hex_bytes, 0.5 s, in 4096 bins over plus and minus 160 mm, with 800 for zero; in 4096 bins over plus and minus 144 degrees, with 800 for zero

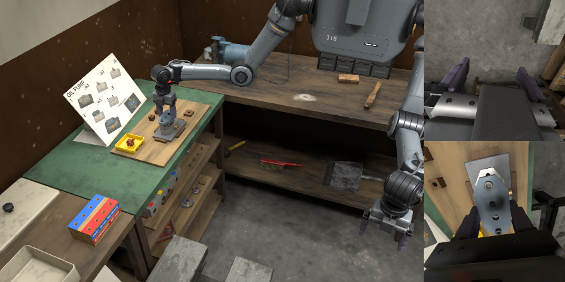R -251 931 1347, 0 100 0, 92 0 -40, 57. L 445 882 617, 0 100 0, -85 0 52, 94. Base. Camera 1044, -3 63 78, 100 5 0

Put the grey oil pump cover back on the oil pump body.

85B7DB8A38008008007F5800800800800800800000800800800
